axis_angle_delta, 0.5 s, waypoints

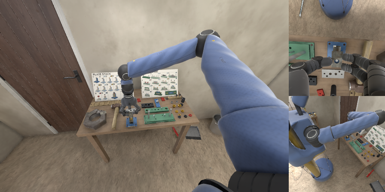R 665 -40 911, 0 2 -100, 12 99 2, 23, tips 0 -24 158, 15 22 160, -15 22 160. Base. Head -14 38. Camera 141 -25 1498, 76 -19 -62, -24 -97 0

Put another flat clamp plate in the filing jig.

position: 0.0 0.0 -4.3; rotation: -0.08 -0.81 0.58 0.2; gripper: 0.8; thumb: 0.0 0.3 -0.1; index: 0.0 -0.2 -0.1; middle: 0.0 -0.3 -0.1
base: 0.0 0.0 0.0
